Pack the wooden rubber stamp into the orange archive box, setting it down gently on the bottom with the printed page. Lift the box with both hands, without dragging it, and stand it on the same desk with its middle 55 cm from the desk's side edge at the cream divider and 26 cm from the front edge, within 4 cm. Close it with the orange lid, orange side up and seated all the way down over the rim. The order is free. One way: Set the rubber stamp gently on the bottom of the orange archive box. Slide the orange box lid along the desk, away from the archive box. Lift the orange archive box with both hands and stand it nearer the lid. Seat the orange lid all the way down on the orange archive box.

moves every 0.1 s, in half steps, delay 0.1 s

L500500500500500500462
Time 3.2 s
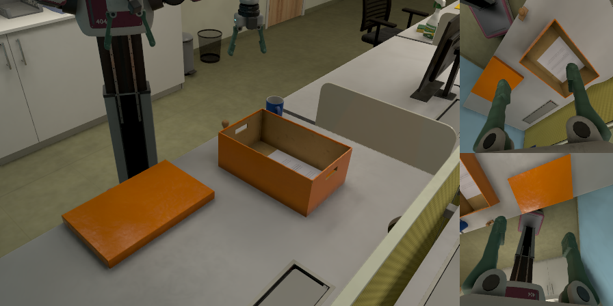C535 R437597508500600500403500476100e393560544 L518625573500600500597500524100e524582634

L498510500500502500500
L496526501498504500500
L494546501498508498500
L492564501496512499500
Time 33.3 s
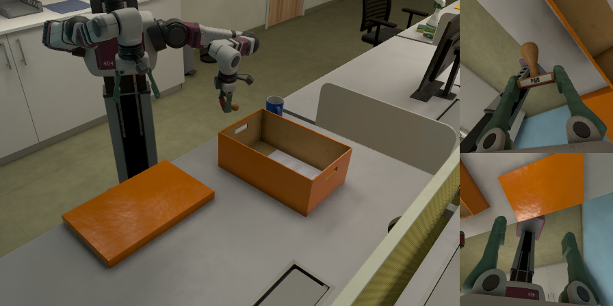C535 R437635508500600500403500476100e393598545 L502682591497597525521525405061e524637636

L519468480491536496500
L519468480491536496500
L519468480493536493500
L520470478493534493500
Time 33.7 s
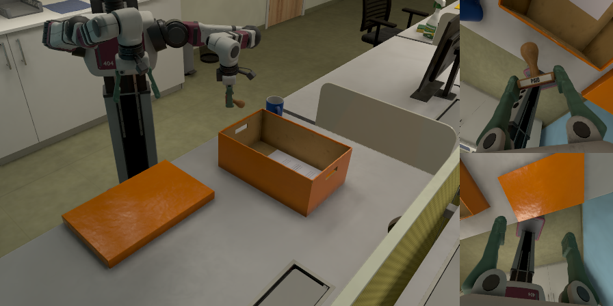C535 R437635508500600500403500476100e393598545 L506675586507598518494519402061e525631634

L522472476492534491500
L524474475490534490500
L526478473490534488500
L527480471490532488500
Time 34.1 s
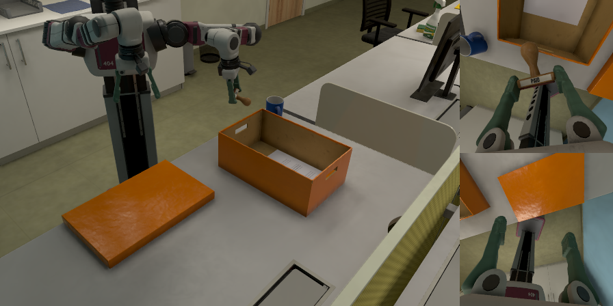C535 R437635508500600500403500476100e393598545 L511669581517598508470513406061e525628633

L529484468489532486500
L528488466487530484500
L530494462485530482500
L532500462484528480500
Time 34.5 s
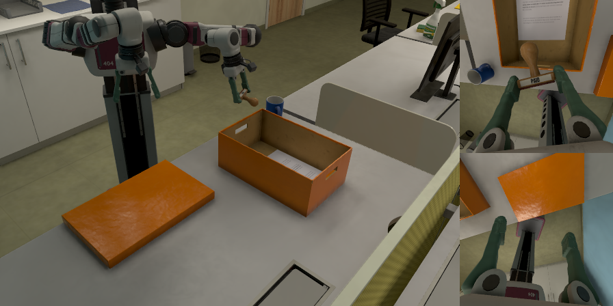C535 R437635508500600500403500476100e393598545 L518667573529596494449509414061e525631632

L532506462482526479500
L531510460480524479500
L532512462478522480500
L532516464478522480500
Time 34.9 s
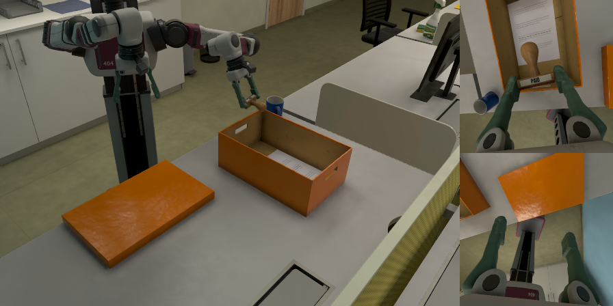C535 R437635508500600500403500476100e393598545 L525669564540588474435507424061e523642633

L532518464478524480500
L536522463478524480500
L543536460485526484500
L549554455494528491500
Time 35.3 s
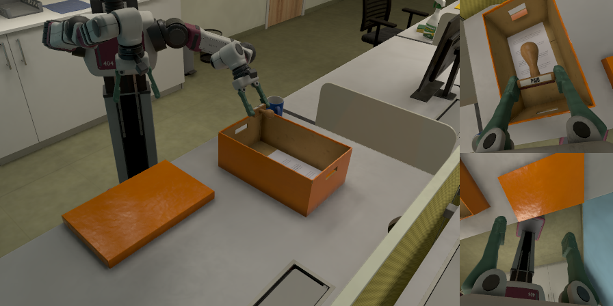C535 R437635508500600500403500476100e393598545 L533674556544578455423506437061e519653638

L545576457502528502500
L534592463508526511500
L518604476513522516500
L506606487513518518500
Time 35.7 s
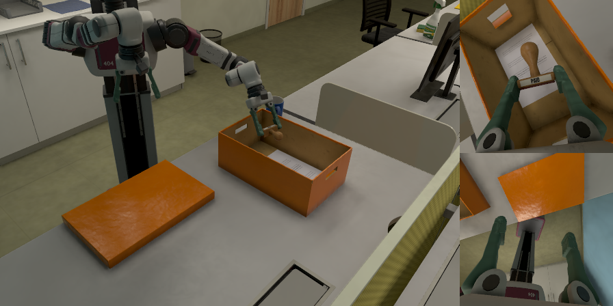C535 R437635508500600500403500476100e393598545 L541693548530583452412505454061e513666632

L499608494509512515500
L496606499504506509500
L496592503
L496570503
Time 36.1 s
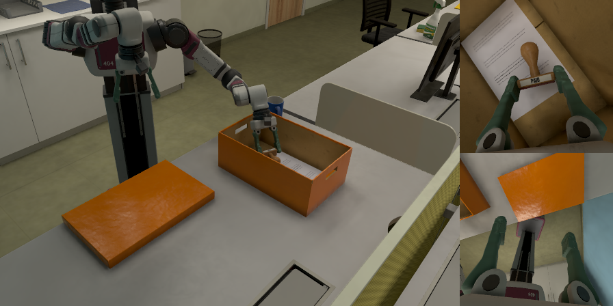C535 R437635508500600500403500476100e393598545 L541715547520586454409500459061e505677628

L496548503500500500500
L498534500
L498524500
L498518500
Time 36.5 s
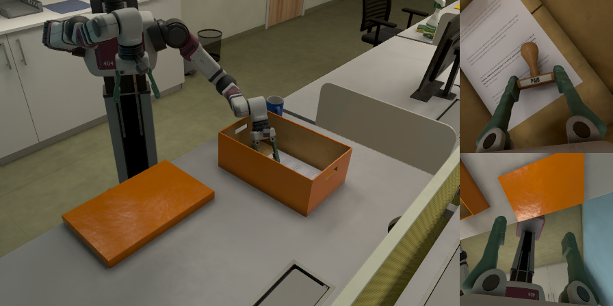C535 R437635508500600500403500476100e393598545 L541724547520586454409500460061e501681627

L500510500
L500502500
hold
hold
L500500500500500500517
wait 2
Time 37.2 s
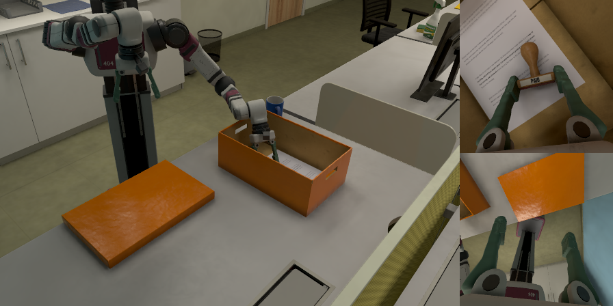C535 R437635508500600500403500476100e393598545 L541726547520587454409500459061e500682627

hold
hold
hold
hold
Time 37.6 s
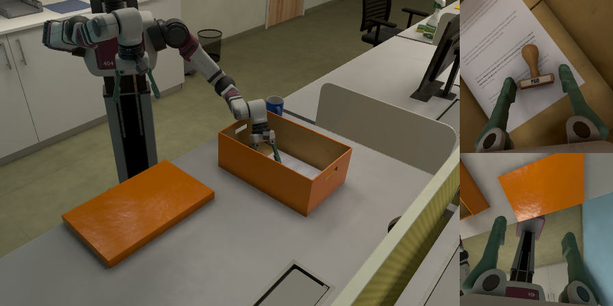C535 R437635508500600500403500476100e393598545 L541726547520586454409500459078e500682627

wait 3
R506502499500506498460 L498480500
R514504499499512494460 L498460500
R522506500498518490460 L500438502
R530510499498522488500 L502424502
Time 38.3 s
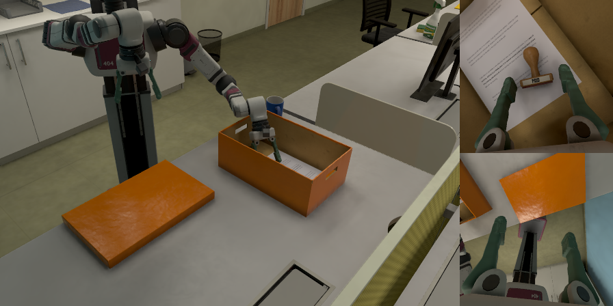C535 R439636508503600499402503482100e393599545 L541720547521586454409500459078e504678628

R536512499498526486460 L512428508493498495500
R541512501499530484465 L523438514484496491500
R541512503501530482500 L535448514475494488500
R541510505503530481500 L545452510471494485500
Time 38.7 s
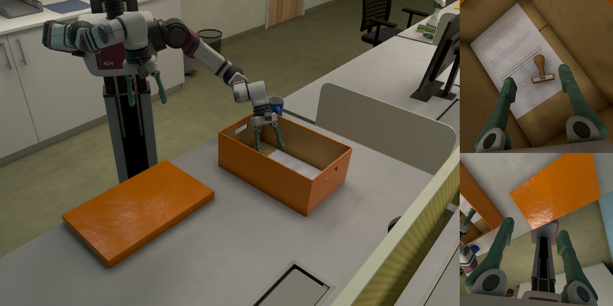C535 R447639508513599497401513503069e394604544 L545705549526581448410501457078e511669637

R540510505505530481500 L548450508469492483500
R540508505505530481500 L550446507467492484466
R540506505507528481500 L550440507467492486500
R538506509509528482500 L552434507467494486500
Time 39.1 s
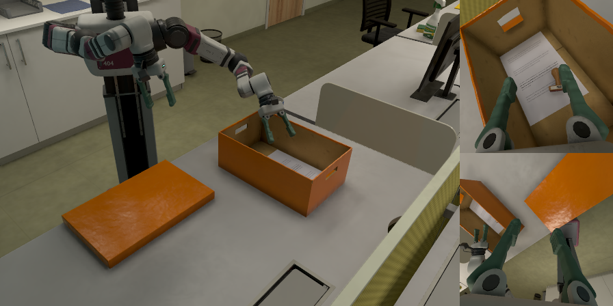C535 R456641509526596495407526526055e396609543 L555693551538563433412501452078e515660648

R537504512509528482500 L554426506465496486500
R536502510509528482500 L558420506465498486500
R534500510511528482500 L557412500467502486500
R535500512513526481500 L554408496471506487500
